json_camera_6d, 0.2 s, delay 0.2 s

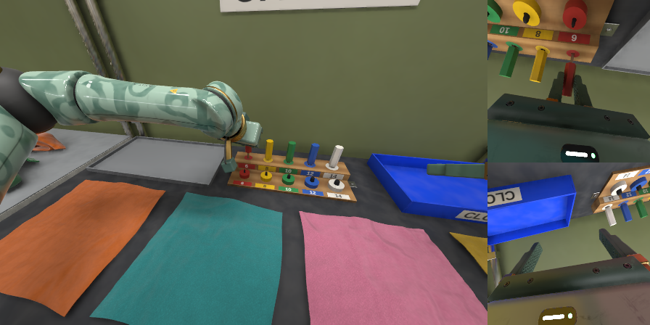R 409 16 298, -7 -1 100, -100 -5 -7, 110. L 11 -58 474, 29 14 95, -92 -23 31, 20. Base. Head 20 36. Camera 317, 0 -81 -58
{"right": {"position": [0.409, 0.016, 0.298], "rotation": [-0.050, 0.999, 0.002, -0.996, -0.050, -0.069], "gripper": 0.110}, "left": {"position": [0.011, -0.058, 0.474], "rotation": [-0.261, 0.963, -0.066, -0.922, -0.228, 0.313], "gripper": 0.020}, "base": [0.000, 0.000, 0.000], "head": [0.351, 0.622]}

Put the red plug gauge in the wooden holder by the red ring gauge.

{"right": {"position": [0.409, 0.016, 0.298], "rotation": [-0.050, 0.999, 0.002, -0.996, -0.050, -0.069], "gripper": 0.110}, "left": {"position": [0.012, -0.056, 0.476], "rotation": [-0.261, 0.963, -0.066, -0.922, -0.228, 0.313], "gripper": 0.000}, "base": [0.000, 0.000, 0.000], "head": [0.350, 0.623]}
